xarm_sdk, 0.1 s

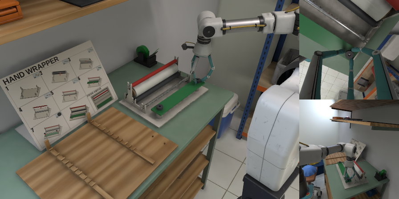R 532 -383 911, 0 1 -100, 12 -99 -1, 31, tips 0 -22 199, 21 4 198, -14 18 198. Base. Camera -79 510 1616, 57 -54 -62, -68 -73 1
arm.set_servo_cartesian([532.3, -382.9, 911.4, -179.6, -0.1, 6.8])
arm.set_gripper_position(150)
arm.move_thumb(0.0, -21.9, 198.5)
arm.move_index(21.1, 3.8, 198.4)
arm.move_middle(-13.6, 17.6, 198.2)
base.move(0.0, 0.0, 0.0)

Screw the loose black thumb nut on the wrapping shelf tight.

arm.set_servo_cartesian([532.2, -382.9, 932.2, -179.5, 0.0, 13.0])
arm.set_gripper_position(283)
arm.move_thumb(0.0, -35.4, 199.5)
arm.move_index(33.4, 18.2, 199.4)
arm.move_middle(-29.7, 19.5, 199.2)
